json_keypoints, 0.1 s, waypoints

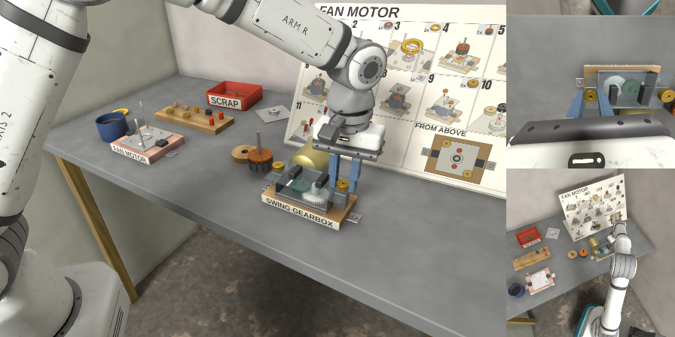R 189 -560 79, 0 0 -100, 60 80 0, 24. Base. Camera -285 -359 461, 82 -6 -56, -12 -99 -8
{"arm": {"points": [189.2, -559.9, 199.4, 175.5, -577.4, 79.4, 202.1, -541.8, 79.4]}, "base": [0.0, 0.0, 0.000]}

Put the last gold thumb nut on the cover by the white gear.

{"arm": {"points": [191.1, -558.7, 197.4, 172.6, -557.3, 77.6, 206.7, -560.0, 77.2]}, "base": [-0.5, 0.0, 0.000]}
